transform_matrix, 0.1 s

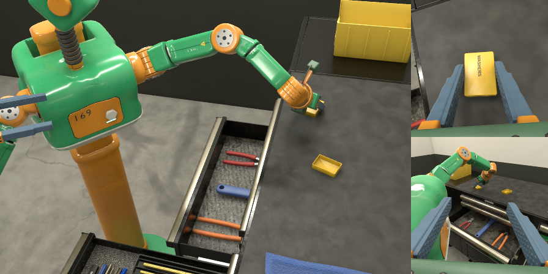R 214 -115 494, 13 99 -11, 98 -14 -11, 80. L 281 570 245, -34 62 -71, 88 48 0, 43. Camera 1064 -138 1114, -66 31 -69, 48 87 -7
right matrix: 0.123 0.984 0.128 0.214 0.094 -0.140 0.986 -0.115 0.988 -0.110 -0.109 0.494; gripper: 0.080
left matrix: -0.342 0.875 -0.342 0.281 0.618 0.484 0.619 0.570 0.707 0.001 -0.707 0.245; gripper: 0.043

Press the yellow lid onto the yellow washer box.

right matrix: 0.122 0.984 0.128 0.214 0.093 -0.140 0.986 -0.115 0.988 -0.109 -0.109 0.494
left matrix: -0.331 0.884 -0.332 0.283 0.625 0.468 0.625 0.569 0.707 -0.001 -0.707 0.257; gripper: 0.033
